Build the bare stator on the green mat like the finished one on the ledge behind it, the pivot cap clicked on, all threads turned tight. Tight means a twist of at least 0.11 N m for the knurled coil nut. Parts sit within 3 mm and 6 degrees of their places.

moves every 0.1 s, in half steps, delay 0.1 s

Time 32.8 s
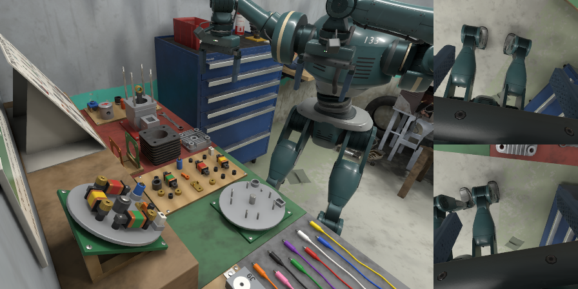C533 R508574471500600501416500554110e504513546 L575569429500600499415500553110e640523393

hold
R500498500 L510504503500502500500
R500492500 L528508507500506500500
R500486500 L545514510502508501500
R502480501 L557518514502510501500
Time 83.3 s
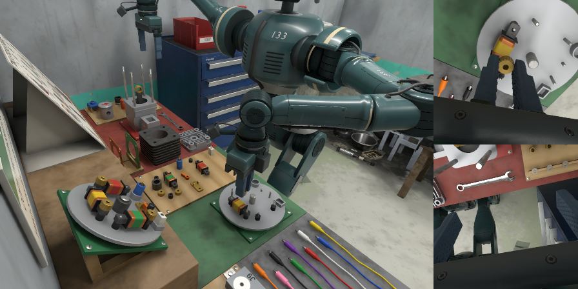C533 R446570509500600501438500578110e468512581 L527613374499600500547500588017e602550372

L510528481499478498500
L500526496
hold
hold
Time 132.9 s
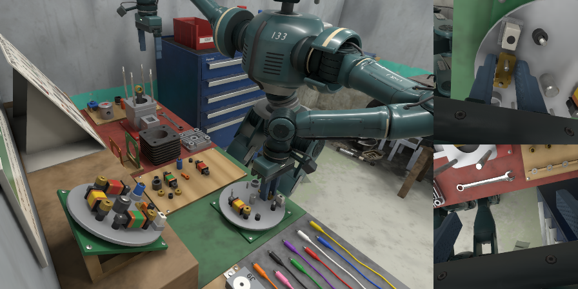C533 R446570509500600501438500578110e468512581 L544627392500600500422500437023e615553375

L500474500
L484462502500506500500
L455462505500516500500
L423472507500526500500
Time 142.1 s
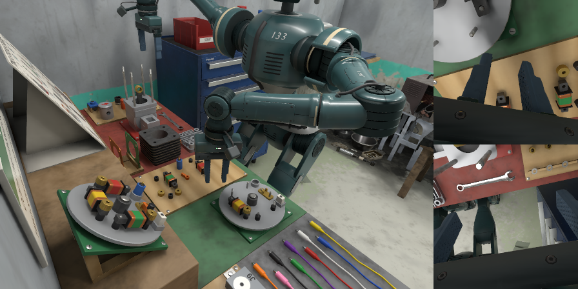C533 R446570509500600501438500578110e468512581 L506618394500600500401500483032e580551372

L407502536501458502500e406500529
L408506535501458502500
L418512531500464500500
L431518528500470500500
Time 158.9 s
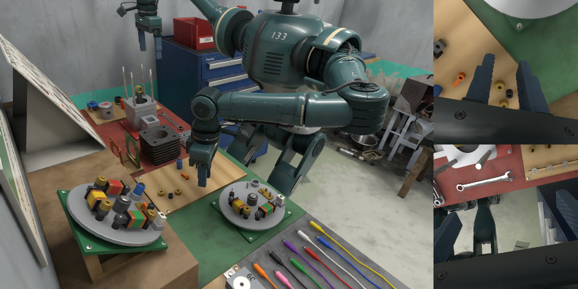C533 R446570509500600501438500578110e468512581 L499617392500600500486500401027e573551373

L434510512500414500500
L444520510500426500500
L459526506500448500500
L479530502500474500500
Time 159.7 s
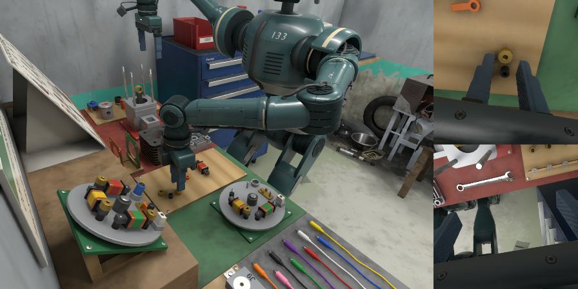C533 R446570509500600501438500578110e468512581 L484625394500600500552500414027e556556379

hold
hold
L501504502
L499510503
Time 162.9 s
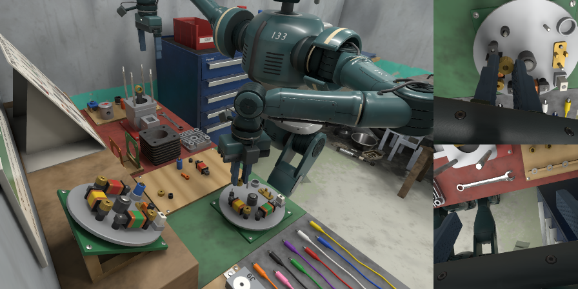C533 R446570509500600501438500578110e468512581 L525611385499600500592501540017e597549371

L582504480502416499500
L574508481501426497500
L559514485499440498500
L537522491500460500500
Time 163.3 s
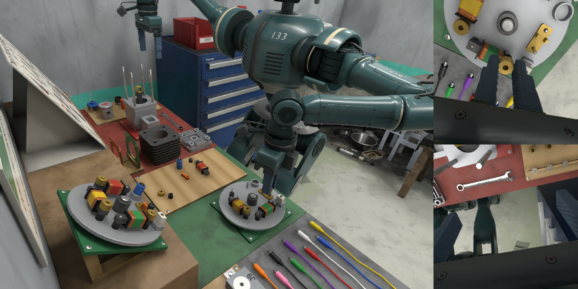C533 R446570509500600501438500578110e468512581 L544613380500600500549500587017e618551376

L517526495500482500500
L504522499
hold
L498502501
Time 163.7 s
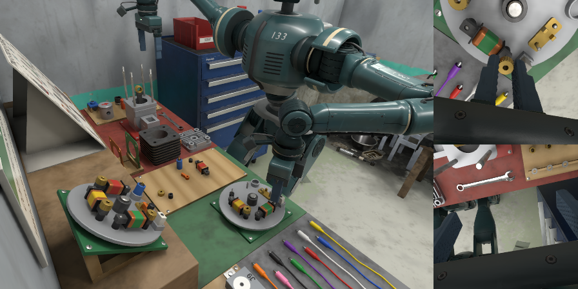C533 R446570509500600501438500578110e468512581 L546617380500600500542500591017e620552377

L500500500
hold
hold
L500504500
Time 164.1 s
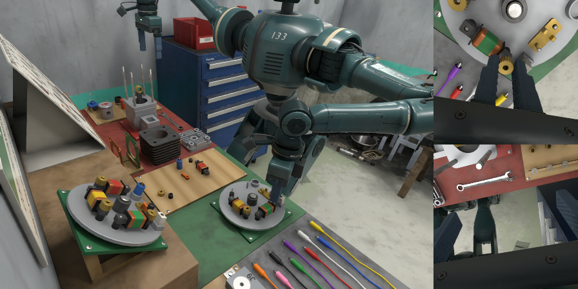C533 R446570509500600501438500578110e468512581 L546617380500600500542500591017e620552377

L500508500
L500510500
L500510500
L500510500
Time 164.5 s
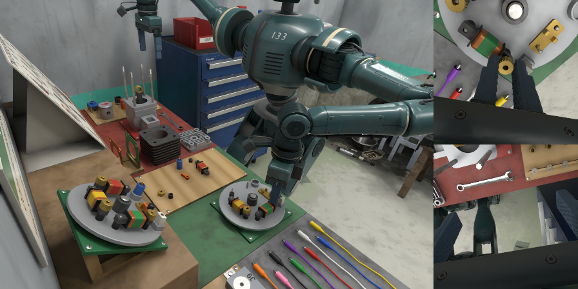C533 R446570509500600501438500578110e468512581 L546619380500600500542500591017e620553377

L500510500
L500506500
hold
hold
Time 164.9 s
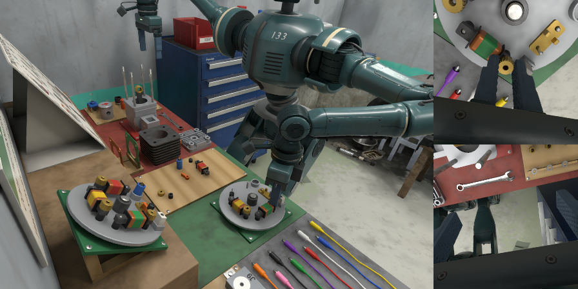C533 R446570509500600501438500578110e468512581 L546620380500600500542500591017e620553377

L500504500500546500500e499494498
L500504500500592500500
L500504500500610500500
L500504500500612500500
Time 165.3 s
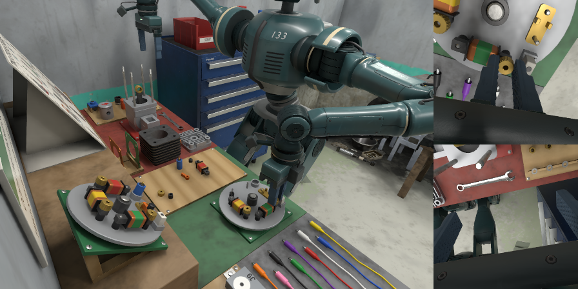C533 R446570509500600501438500578110e467512581 L546620380500600500583500556017e620552377

L499504498500612500500
L499504498500612500500
L499504498500612500500e499496498
L499504498498610501500
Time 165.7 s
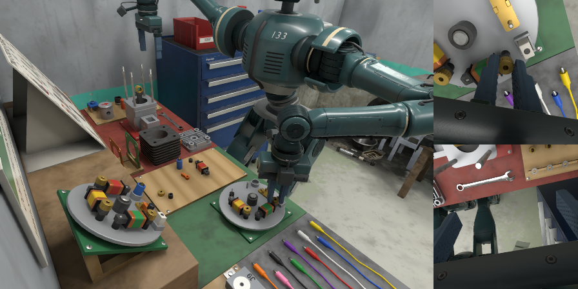C533 R446570509500600501438500578110e468512581 L546620380500600500599500486017e620553377

L499504498498610501500
L499504498500612500500
L499504498500612500500
Re502500499 L497504499500612500500e497494499
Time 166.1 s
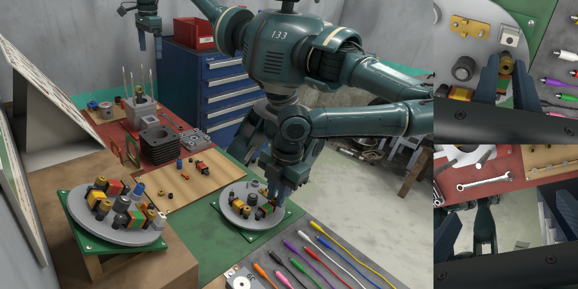C533 R446570509500600501438500578110e467512581 L546620380500600500556500417017e620552377

L497504499500612500500
L497504499500612500500
L498504501500612500500
L498504501501612502500
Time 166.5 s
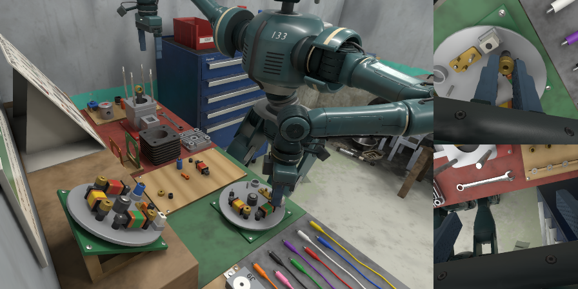C533 R446570509500600501438500578110e468512581 L546620380501600500466500406017e619552376

L498504501501612502500
L498504501500612500500
L498504501500612500500e499496498
L498504501500612500500
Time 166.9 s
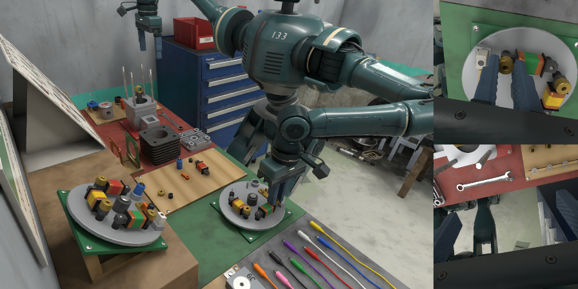C533 R446569509500600501438500578110e468512581 L546620380500600500407500462017e620552377

L498504501500612500500
L498504501500612500500
L498504501500610500500
Re502500499 L500504500500612500500e500494500
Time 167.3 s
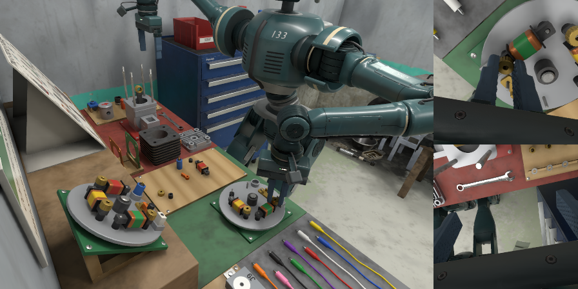C533 R446570509500600501438500578110e468512581 L546620380500600500406500534017e619552376

L500504500500612500500
L500504500500610500500
L500504500500600500500
L500504500500586500500
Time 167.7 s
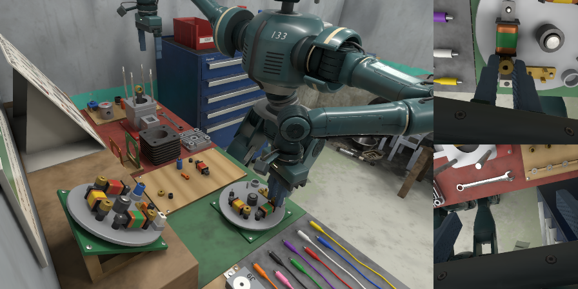C533 R446570509500600501438500578110e468512581 L546620380500600500468500595017e620551377

L500504500500552500500
hold
hold
hold
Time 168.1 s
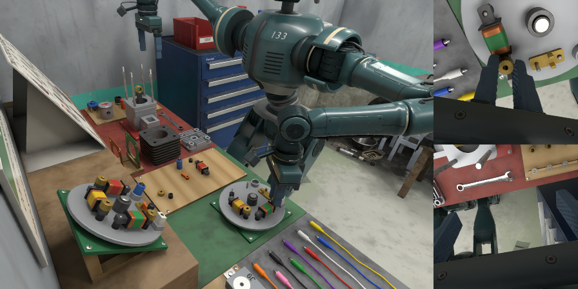C533 R446570509500600501438500578110e468512581 L546620380500600500491500600017e620551377

L502502499500494500510
L502498499500482500507
L502498499500446500500
L500498500500410500500
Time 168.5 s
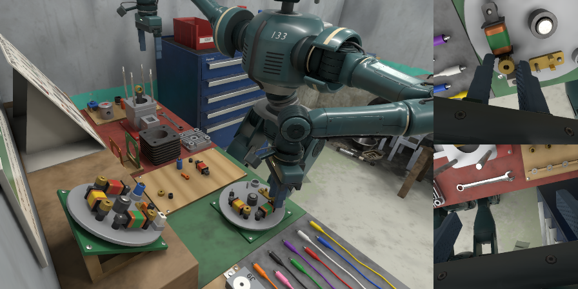C533 R446570509500600501438500578110e468512581 L546620380500600500471500596024e620552377

Re500502500 L500500500500394500500e497494499
L500500500500390500500
L500498500500390500500
L500500500502390499500
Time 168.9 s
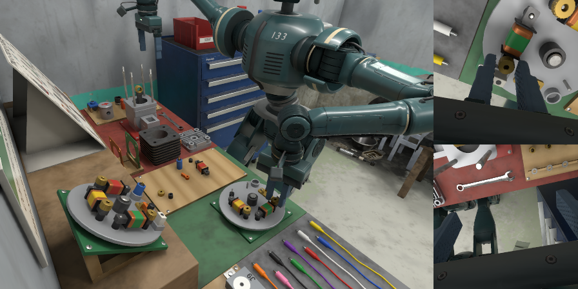C533 R446570509500600501438500578110e468512581 L546620380500600499415500553024e620551377

L500502500501390502500
L500500500500390500500
L500500500500390500500
L500500500500390500500e499496498
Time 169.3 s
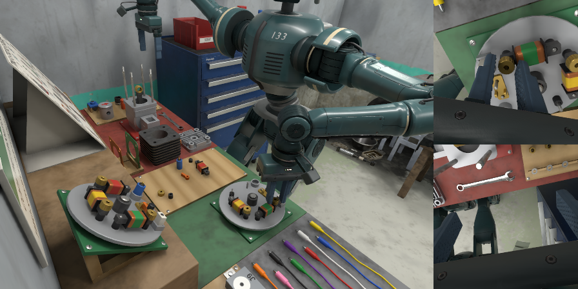C533 R446570509500600501438500578110e468512581 L546620380500600500404500473024e620552377

L500500500500388500500
L500500500500388500500
L500500500500390500500
L500500500500390500500
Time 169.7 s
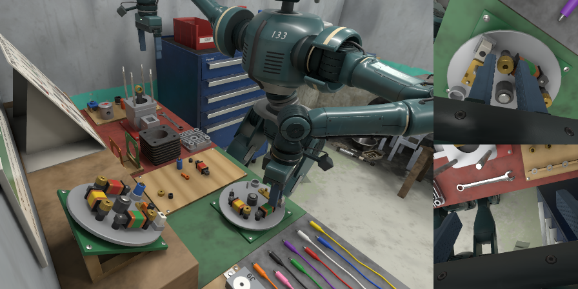C533 R446570509500600501438500578110e468512581 L546620380500600500465500406024e620552377

L500500500500390500500
Re502500499 L500500500500390500500e502496499
L500500500500390500500
L500500500500390500500
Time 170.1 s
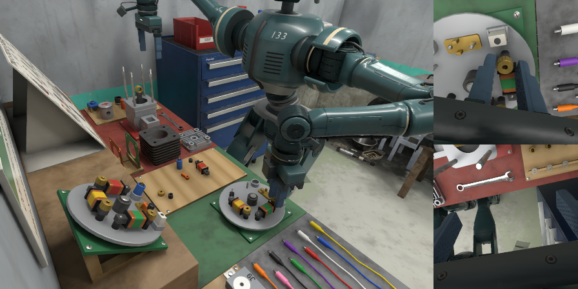C533 R446570509500600501438500578110e468512580 L546620380500600500546500411024e620552377

L500500500500390500500
L500500500500390500500
L500500500500390500500
L500500500500390500500e501496497
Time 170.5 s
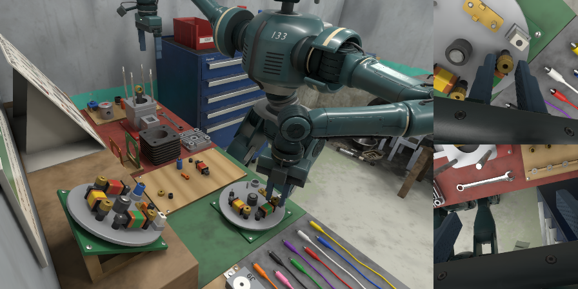C533 R446570509500600501438500578110e468512580 L546620380500600500597500474024e620552377

L500500500500390500500
L500500500500390500500
L500502500500390500500
L500500500500390500500
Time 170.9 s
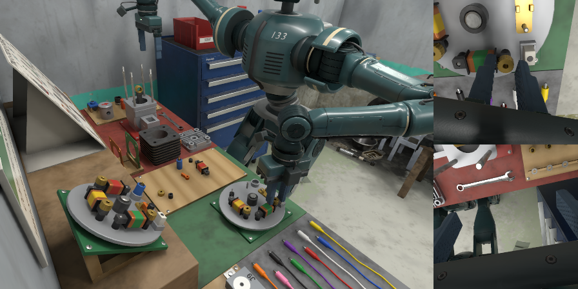C533 R446570509500600501438500578110e468512580 L546620380500600500589500545024e620552377

L500500500500392500500
L500500500500402500500e499496498
Re496508501 L500500500500440500500
hold
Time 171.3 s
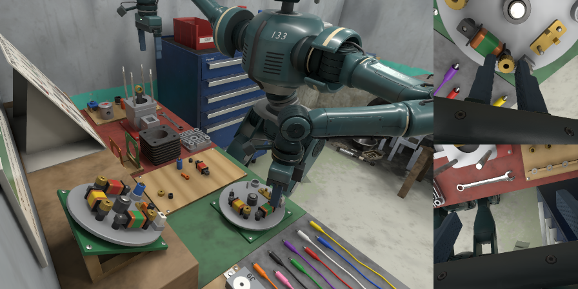C533 R446570509500600501438500578110e468512581 L546620380500600500532500595024e620552377

hold
hold
L500500500500506500476
L500500500500518500500
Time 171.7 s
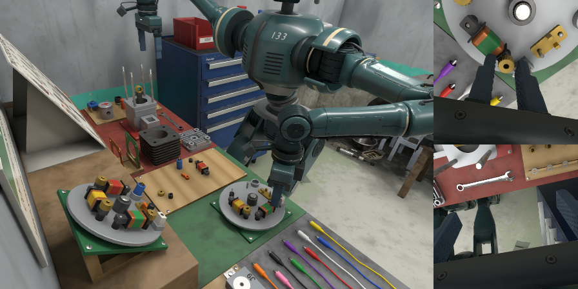C533 R446570509500600501438500578110e467513581 L546620380500600500532500595024e620552377

L500500500500554500500
L500500500500590500500
L500500500500606500500e499496498
L500500500500610500500
